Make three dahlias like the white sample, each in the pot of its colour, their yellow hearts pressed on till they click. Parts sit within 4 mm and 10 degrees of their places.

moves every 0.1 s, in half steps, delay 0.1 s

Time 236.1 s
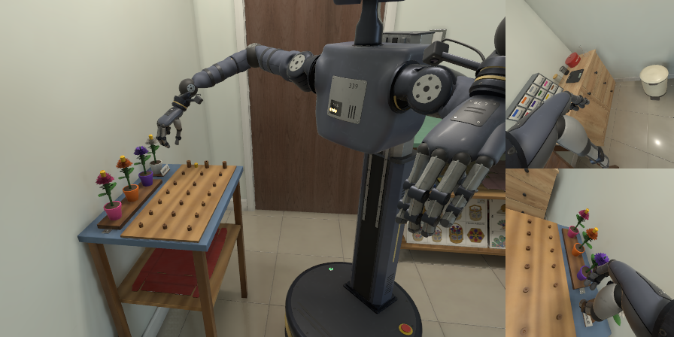C526 R418612547497600498428497430025t515526624i524567625m506567625r490540566l478539559e502537598 L555559338500600500585500553096t515512623i521394624m504394625r487393622l472396602e634564357

R554562581500456500500e522508513
R553560579500456500500
R545550565500462500500
R533538547500472500500
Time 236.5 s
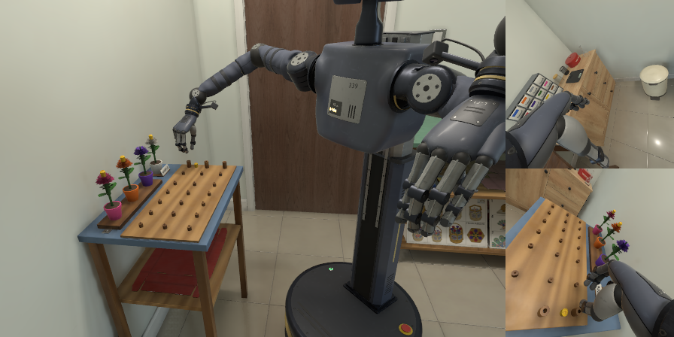C526 R428624564498600497452496412025t515526624i524567625m506567625r490540566l478539559e506539600 L555558338500600500585500553096t515512623i521394624m504394625r487393622l472396602e634564357

R519522526500484500500
R507508511
R502502501
hold
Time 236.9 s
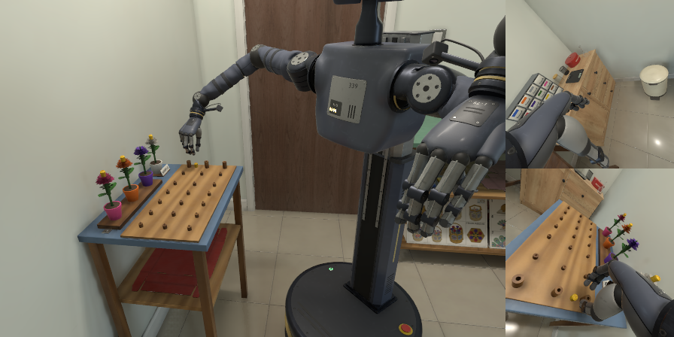C526 R431627567498600496458496409025t515526624i524567625m506567625r490540566l478539559e505539600 L555559338500600500585500553096t515512623i521394624m504394625r487393622l472396602e634564357

hold
hold
R500522498501500498500
R500544498
R500550498
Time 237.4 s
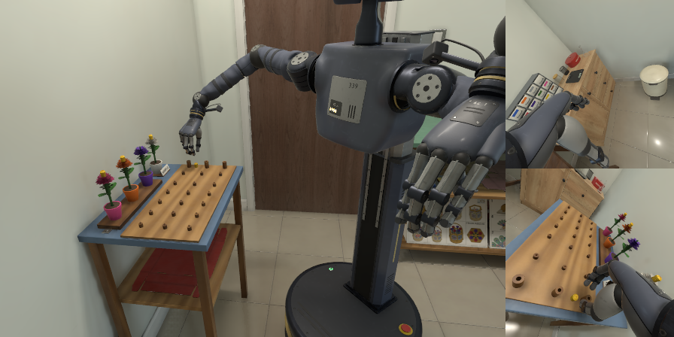C526 R431630567499600497459497409025t515526624i524567625m506567625r490540566l478539559e503541599 L555559338500600500585500553096t515512623i521394624m504394625r487393622l472396602e634564357

R498542499
R500538498
R500532500
R500520500
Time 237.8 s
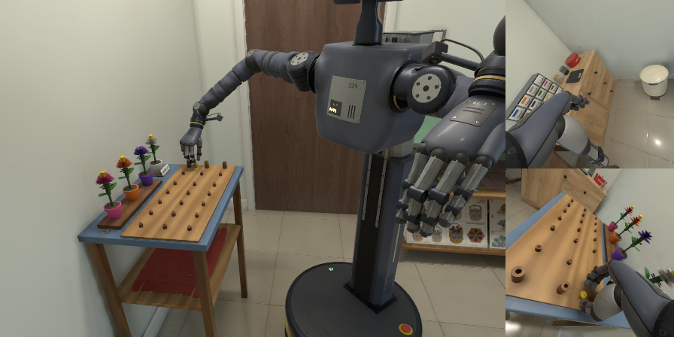C526 R431640567499600497458497409025t515526624i524567625m506567625r490540566l478539559e499544597 L555559338500600500585500553096t515512623i521394624m504394625r487393622l472396602e634564357

hold
hold
Rt500503500i500496500m500497500
Rt500504500m500496500
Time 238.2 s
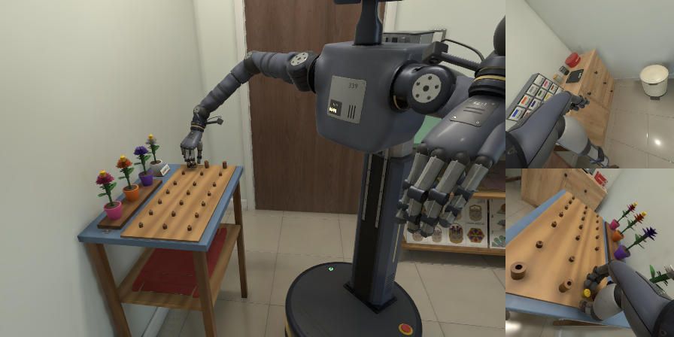C526 R431641567499600497458497409025t515527624i524567625m506567625r490540566l478539559e499545597 L555559338500600500585500553096t515512623i521394624m504394625r487393622l472396602e634564357

Rt500504500i500495500m500496500
Rt500504500i500495500m500496500
Rt500503500i500495500m500496500
Rt500503500i500495500m500496500
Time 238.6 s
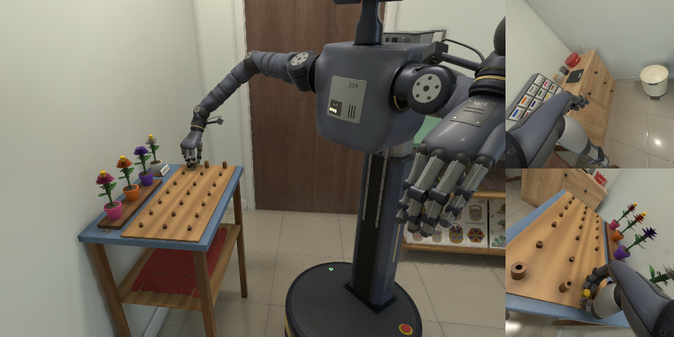C526 R431641567499600497458497409014t515532624i524560625m506561625r490540566l478539559e499545597 L555559338500600500585500553096t515512623i521394624m504394625r487393622l472396602e634564357

Rt499504500i500495500m500496500
Rt500499500i500494500m500496500
Rt500503499i499498499m500499499
Rt501513496i498495498m500496498r500500498l501500498
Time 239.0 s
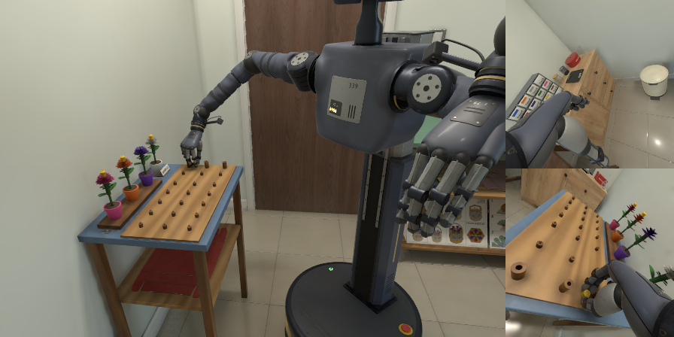C526 R431641567499600497458497409010t515531625i524556626m506558625r490540566l478539559e499545597 L555559338500600500585500553096t515512623i521394624m504394625r487393622l472396602e634564357

Rt502522492i498493496m499493496r500500497
Rt503523492i498490496m499491496l501501497
Ri498488495m499490495r500500497
Rr500500497l501500498
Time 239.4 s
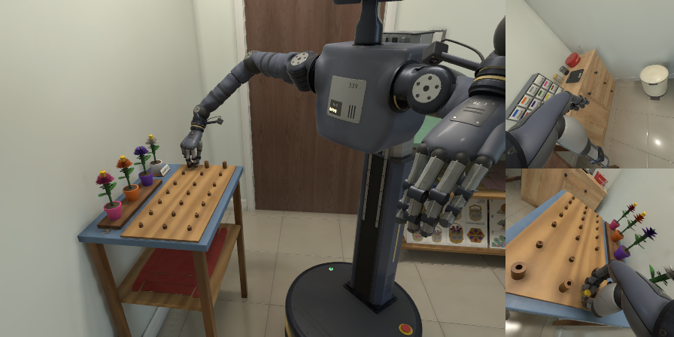C526 R431641567499600497458497409006t515536624i524556625m506558625r490540563l479540557e499545597 L555559338500600500585500553096t515512623i521394624m504394625r487393622l472396602e634564357

Rr500500497l500500498
Rm500489495r500500497l500500498
hold
R500496500t501519492i497490496r500501497l500501498
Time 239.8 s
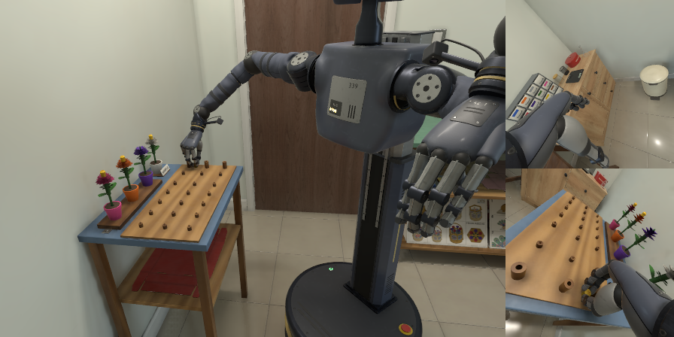C526 R431641567499600497458497409005t516536624i525555625m505558625r490540560l479540554e499545597 L555559338500600500585500553096t515512623i521394624m504394625r487393622l472396602e634564357

R500480500
R498462499
R489454490500506500500r500501499l500501498
R478452479500514500500
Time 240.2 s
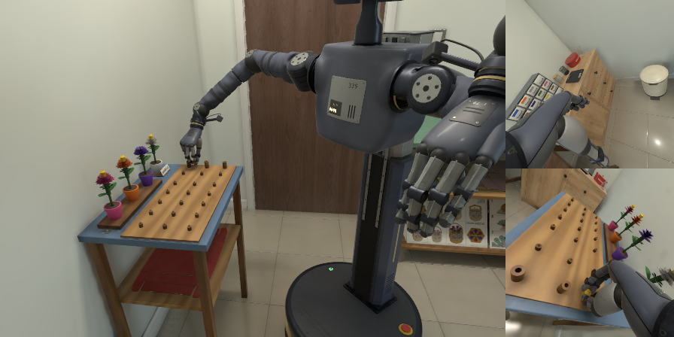C526 R430636566499600497458497409005t516536623i524555625m505558625r490541557l478541552e501542598 L555559338500600500585500553096t515512623i521394624m504394625r487393622l472396602e634564357

R464446464500530500500
R454440456500546500500t500519493r500501499
R453440454500552500500
R456442456498550500500e497476495
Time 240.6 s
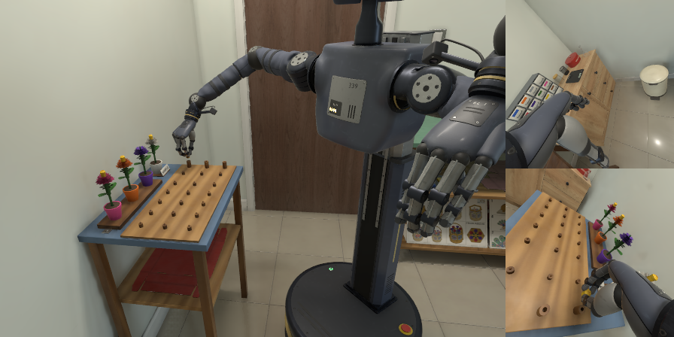C526 R422624559498600498436497423005t516536624i524555625m505558625r490542556l478542551e503539599 L554559338500600500585500553096t515512623i521394624m504394625r487393622l472396602e634564357

R458444457498546500500e487478491
R459448459500544498500e485486489
R457448459500544500500e481506490
R456446456500548500500
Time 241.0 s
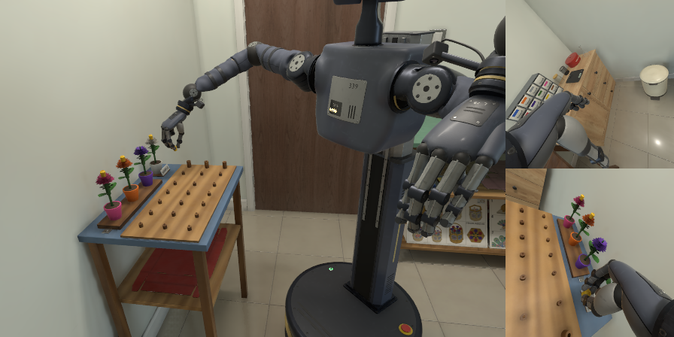C526 R413613550498600498414498448005t516536624i524555625m505558625r490542556l478542551e500537597 L555559338500600500585500553096t515512623i521394624m504394625r487393622l472396602e634564357

R445434448499556502500
R439436446500562502500
R433444441500564502500
R436460442500558500500
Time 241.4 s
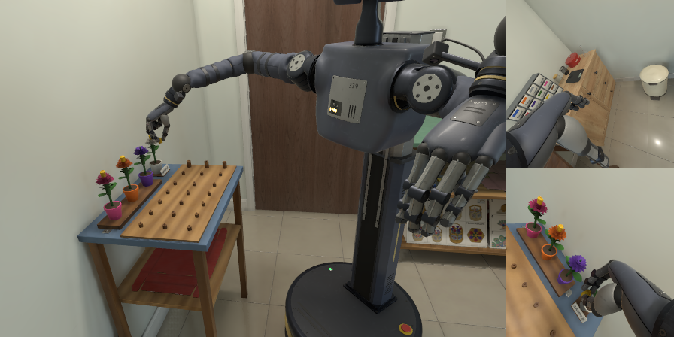C526 R401599539497600499401497487005t516536624i524555625m505558625r490542556l478542551e489552589 L555558338500600500585500553096t515512623i521394624m504394625r487393622l472396602e634564357

R448478451500544500500
R464490466502528500500
R485498483502514500500
hold
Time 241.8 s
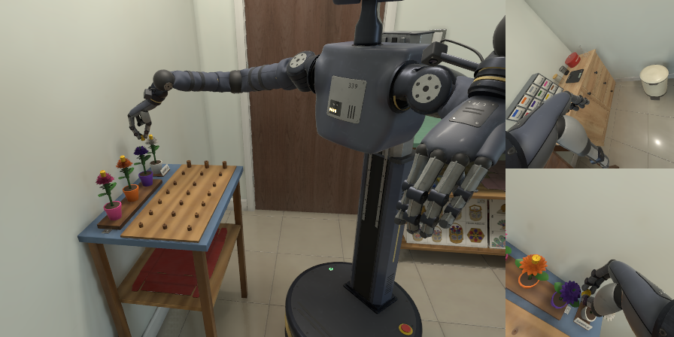C526 R391595529497600500401497516005t516536624i524555625m505558625r490542556l478542551e478562577 L554559338500600500585500553096t515512623i521394624m504394625r487393622l472396602e634564357

hold
hold
hold
hold
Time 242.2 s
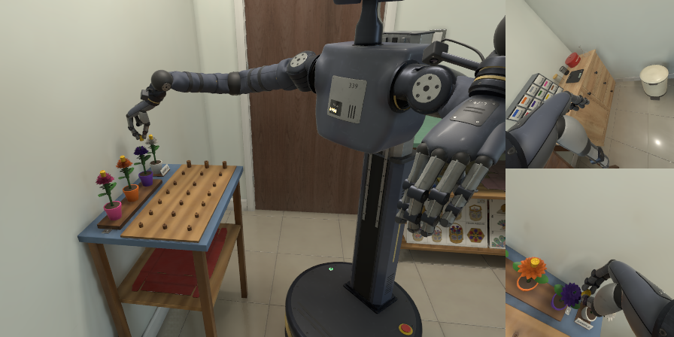C526 R391595529497600500401497517005t516536624i524555625m505558625r490542556l478542551e478562577 L555559338500600500585500553096t515512623i521394624m504394625r487393622l472396602e634564357

R500500500
hold
hold
R495506487499500502500t499519493i497489496r499501500
R490512476497500503500
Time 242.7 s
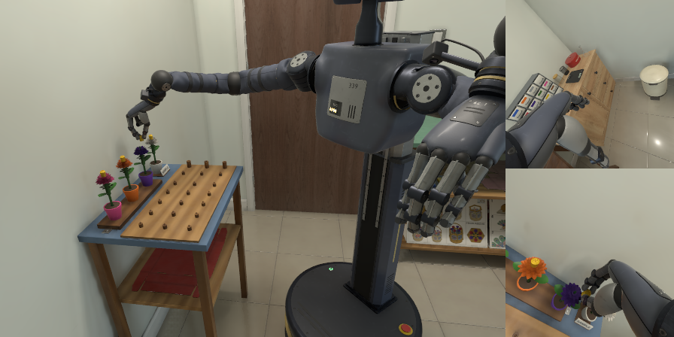C526 R391596528496600500401496517005t515536624i524555625m505558625r490542556l478542551e478562576 L555558338500600500585500553096t515512623i521394624m504394625r487393622l472396602e634564357

R493516481
R496514493
R500514500
R500514502
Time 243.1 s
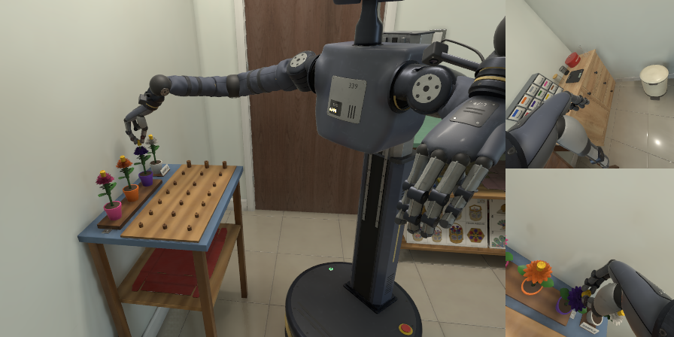C526 R390599526496600499401496517005t514536624i524554625m505558625r489543556l478542551e477564575 L555559338500600500585500553096t515512623i521394624m504394625r487393622l472396602e634564357

R499514504
R497510505
R497506503
Rt502520492i497491496m501488494
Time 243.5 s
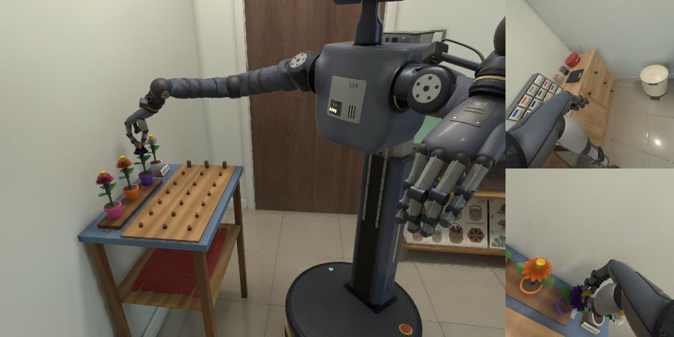C526 R389601527496600499401496517005t514536624i524554625m505558625r489543556l478542551e478564575 L555559338500600500585500553096t515512623i521394624m504394625r487393622l472396602e634564357

R500500500
hold
Rm499489495
hold
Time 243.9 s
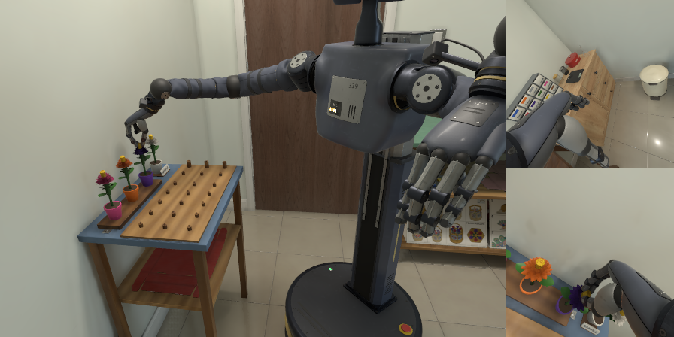C526 R389601527496600499401496517006t514535624i523554625m507558625r489543556l478542551e478564575 L555559338500600500585500553096t515512623i521394624m504394625r487393622l472396602e634564357

R500504500
R500510500
R500514500
R500516502
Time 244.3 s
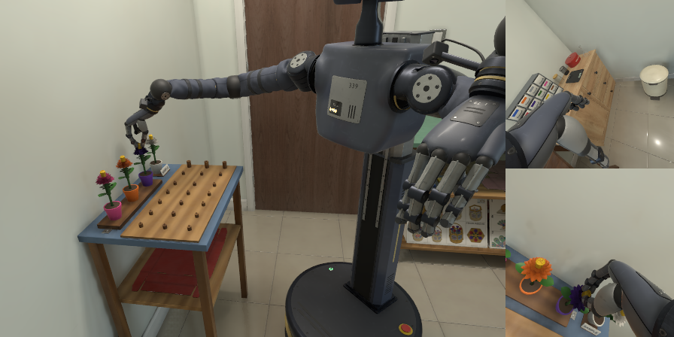C526 R389602526495600498401496517006t514535624i523554625m506558625r489543556l478542551e478565575 L555559338500600500585500553096t515512623i521394624m504394625r487393622l472396602e634564357

R500520502
R500524500t503520492m499489494
R500530500
R500532500
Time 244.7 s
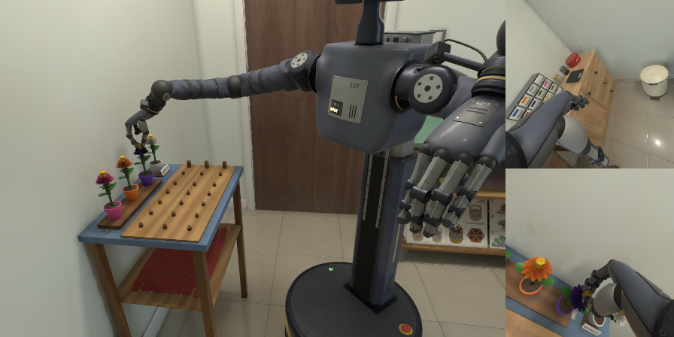C526 R389603526494600498402495517006t514535624i523554625m506558624r489543556l478542551e478565575 L555559338500600500585500553096t515512623i521394624m504394625r487393622l472396602e634564357

R499532502t504521492m500490496
hold
hold
hold
R500522502
